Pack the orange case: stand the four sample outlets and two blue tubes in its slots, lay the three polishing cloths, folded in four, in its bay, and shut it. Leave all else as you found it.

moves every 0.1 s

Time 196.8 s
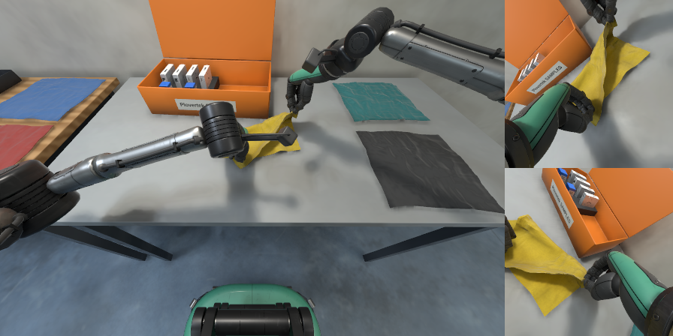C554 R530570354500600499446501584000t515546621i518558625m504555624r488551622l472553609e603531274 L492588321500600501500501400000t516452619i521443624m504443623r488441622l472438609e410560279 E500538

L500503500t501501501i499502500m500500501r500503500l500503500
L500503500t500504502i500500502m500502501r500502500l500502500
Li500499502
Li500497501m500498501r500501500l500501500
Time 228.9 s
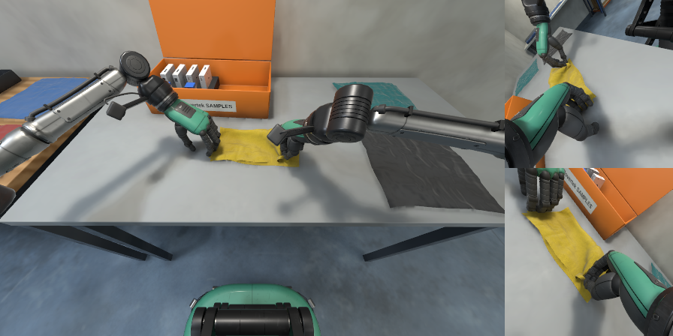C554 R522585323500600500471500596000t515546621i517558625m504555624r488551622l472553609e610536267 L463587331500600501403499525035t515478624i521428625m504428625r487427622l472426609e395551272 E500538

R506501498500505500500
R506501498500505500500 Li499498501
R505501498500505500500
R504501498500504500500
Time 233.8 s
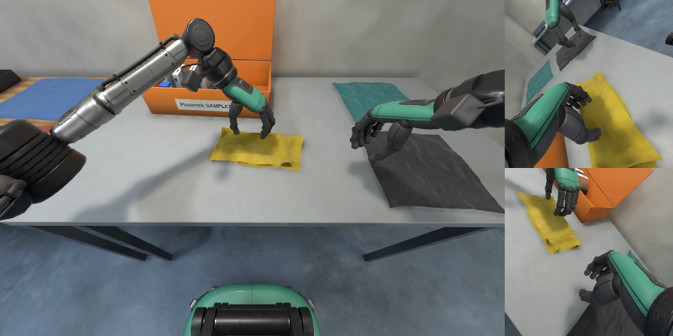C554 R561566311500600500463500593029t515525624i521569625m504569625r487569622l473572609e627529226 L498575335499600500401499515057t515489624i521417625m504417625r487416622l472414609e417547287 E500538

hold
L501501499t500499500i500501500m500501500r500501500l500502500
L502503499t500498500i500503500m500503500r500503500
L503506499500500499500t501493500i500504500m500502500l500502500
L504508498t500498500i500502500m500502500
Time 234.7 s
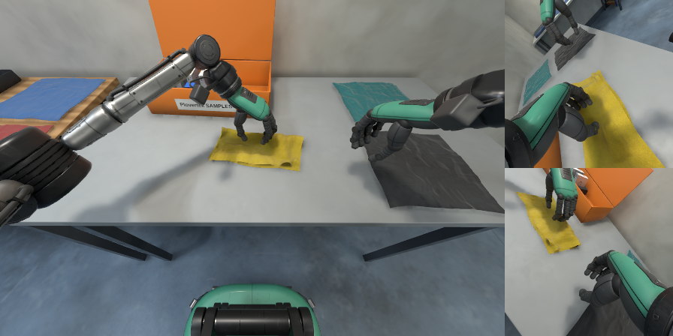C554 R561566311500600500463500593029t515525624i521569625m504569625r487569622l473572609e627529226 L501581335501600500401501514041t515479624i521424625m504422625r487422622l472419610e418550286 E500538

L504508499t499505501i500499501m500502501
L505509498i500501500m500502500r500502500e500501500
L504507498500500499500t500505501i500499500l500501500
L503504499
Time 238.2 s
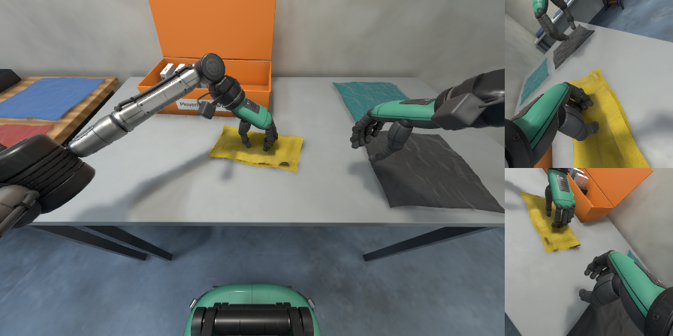C554 R561566311500600500463500593029t515525624i521569625m504569625r487569622l473572609e627529226 L503587334503600501401503514036t515477624i521426626m504427626r487428622l472426610e418553286 E500538

hold
Li500499500
Li500501500m499499500
Li500502500
L500503500i500503500
L500504500i500503500
Li500504500
Li500504500m501500500
Li500504500
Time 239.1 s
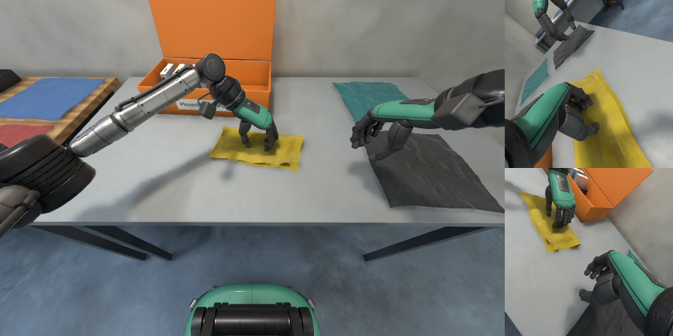C554 R561566311500600500463500593029t515525624i521569625m504569625r487569622l473572609e627529226 L503587334503600501401503514037t515478624i521426626m504427626r487428622l472426610e418553286 E500538

Li500504500m500501500
L499505499m500501500
Li500504499
Lt501499501
L498504500
L499504500
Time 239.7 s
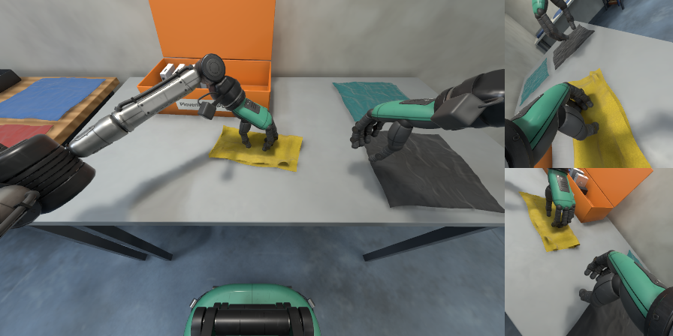C554 R561566311500600500463500593029t515525624i521569625m504569625r487569622l473572609e627529226 L503587334502600501401502514033t514477625i521431625m504428625r487428622l472426610e418553286 E500538

Li500499500
Lt501498500i500499500m500501500r500501500
Lt501497499r500506500l500506500
Lt502484496i500507499m500504499
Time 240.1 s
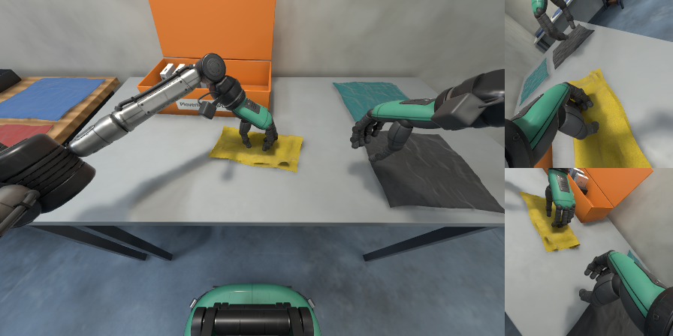C554 R561566311500600500463500593029t515525624i521569625m504569625r487569622l473572609e627529226 L503587334502600501401502514031t515475624i521430625m504429625r487431622l472429610e418553286 E500538

Lt503472491i500514497m500507498r500505500
Lt504467487i499517495m500509497l500502500
Li499514496m500508498r500503500l500503500
Lt501488495r500504500l500504500
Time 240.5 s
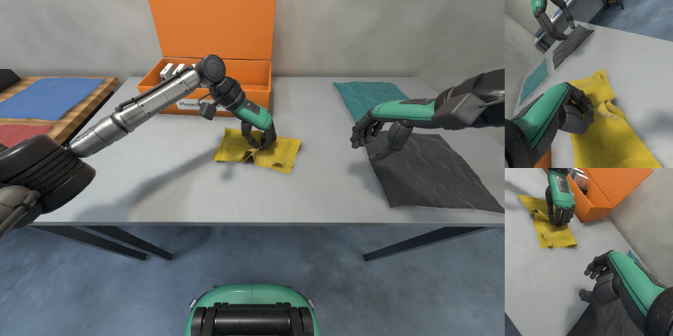C554 R561566311500600500463500593029t515525624i521569625m504569625r487569622l473572609e627529226 L503587334502600500401502514000t517453618i520440623m504438623r487436622l472434610e418553286 E500538

L499503500t501493498i500508498m500503500l500504500
L499504500t500498500i500506499m500502501r500504500l500504500
Lt500502502i500504500m500501501l500503500
Lt499504502i500502500r500503500l500503500
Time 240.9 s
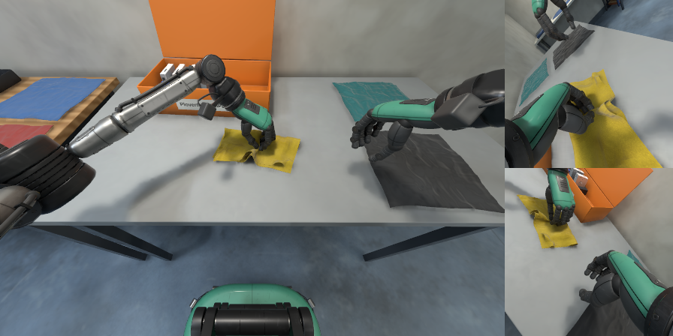C554 R561566311500600500463500593029t515525624i521569625m504569625r487569622l473572609e627529226 L503587334503600501401503514000t516455620i521441624m504439624r487440622l472438610e418553286 E500538

L499505500t499505502i500501500m500499500r500501500l500501500
Lt499512504i500496501m500498501r500498500l500498500
Lt499507503i500497501r500501500l500501500
Lt500498500i500500501m500501500
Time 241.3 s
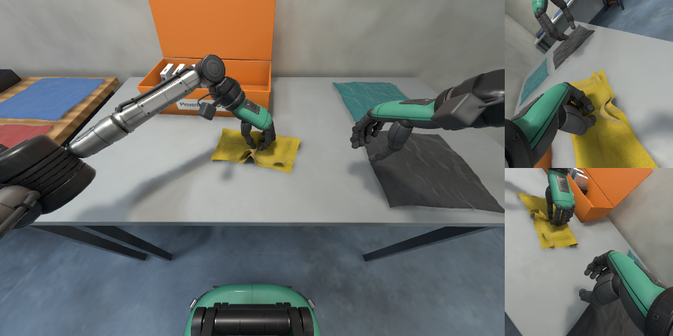C554 R561566311500600500463500593029t515525624i521569625m504569625r487569622l473572609e627529226 L503587334503600501401503514008t515462623i521441624m504438624r487440622l472439610e418553286 E500538

Lt501489496i500504499m500503499
L499504500t501488495i500505498
L499504500t502481491i500510496m500505498r500501500l500501500
L499504500t503477488i500513495m500507497
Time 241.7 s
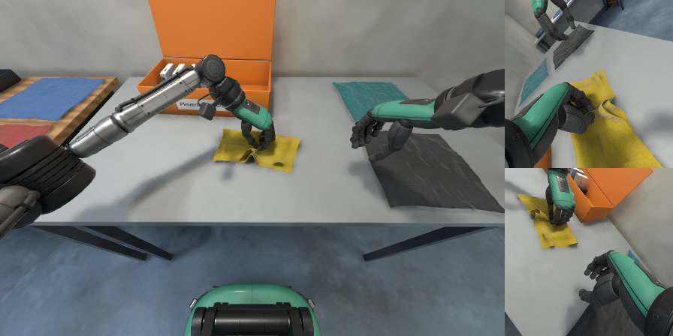C554 R561566311500600500463500593029t515525624i521569625m504569625r487569622l473572609e627529226 L503587334503600501401503514000t516456621i521442624m504441624r487442622l472441610e418553285 E500538

hold
Lt503477488
Li498514495r500501500
Lt503477488m501507498l500501500
Li499515495r500501500
L499505500t504476487r500501500
Li499516494m500508497r500502500l500501500
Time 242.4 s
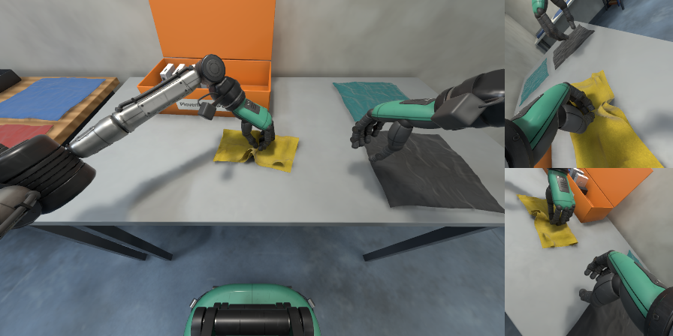C554 R561566311500600500463500593029t515525624i521569625m504569625r487569622l473572609e627529226 L503587334503600501401503514000t516456621i522442624m504441624r487444622l472442610e418553286 E500538

Lt504475487
hold
Ll500501500
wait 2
L500500501
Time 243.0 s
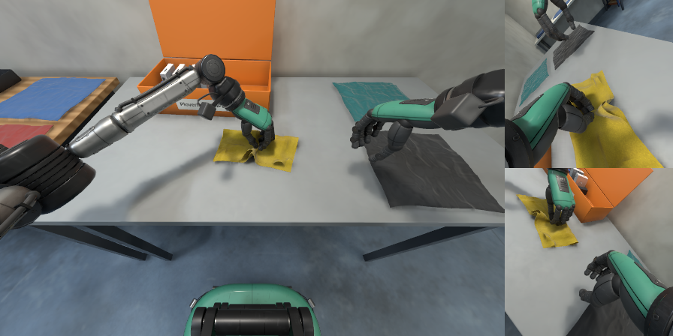C554 R561566311500600500463500593029t515525624i521569625m504569625r487569622l473572609e627529226 L503587334503600501401503514000t514455621i520442624m504442624r487445622l472443610e418553286 E500538

hold
L500496500
L499490499i501517493
L499484499
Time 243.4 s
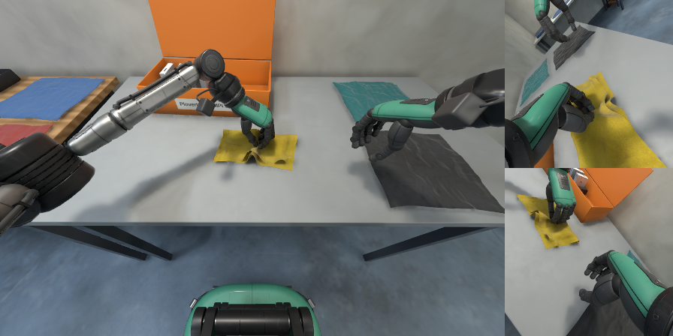C554 R561566311500600500463500593029t515525624i521569625m504569625r487569622l473572609e627529226 L503584334502600500401502514000t516455621i522442625m504442624r487445622l472443610e418552286 E500538

L500482500t504475487
L500481500500500501500m501508497r500501500
L500481500i497517493m501508497l500501500
L500481500
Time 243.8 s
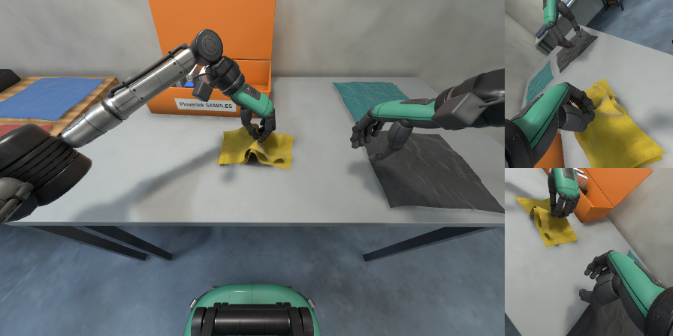C554 R561566311500600500463500593029t515525624i521569625m504569625r487569622l473572609e627529226 L503577334501600501401501514000t516454622i522441625m504442625r487446622l472444610e418549287 E500538

L500481500t503475486i497518493
L500482500500499501500
L500482500m500508496
L500481500m500509496r500501500
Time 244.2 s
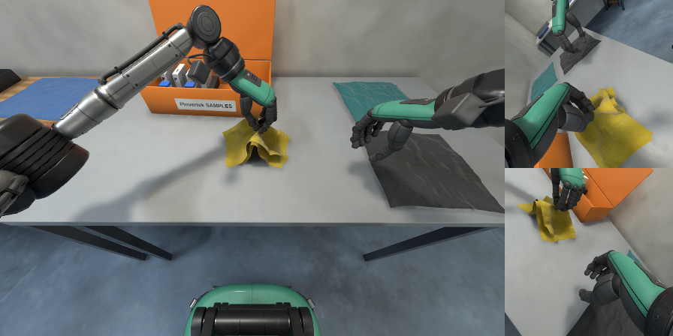C554 R561566311500600500463500593029t515525624i521569625m504569625r487569622l473572609e627529226 L503570334500600501401500513000t515454622i520441625m504443624r487446622l472444610e419546288 E500538

L499481500
L499481500l501501500
L500482500499500500500t505474486e501488503
L500482500
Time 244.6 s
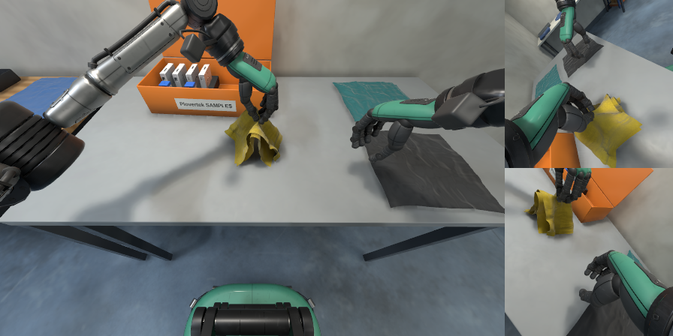C554 R561566311500600500463500593029t515525624i521569625m504569625r487569622l473572609e627529226 L503562334500600500401500514000t515454622i520441625m503443624r487447622l473445610e420542289 E500538

L500481500i500519492
L500481500500500501500
L500481500
L500483500
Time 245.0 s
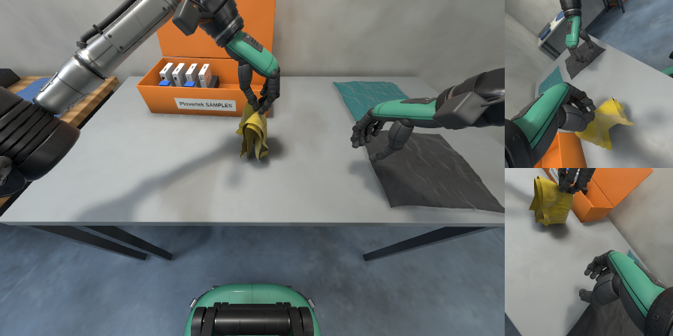C554 R561566311500600500463500593029t515525624i521569625m504569625r487569622l473572609e627529226 L502555334499600500401499514000t517454622i523441625m503444624r487447622l473445610e421538290 E500538

L499486500500499500500
L499490499
L499493499r500501500
L500496500
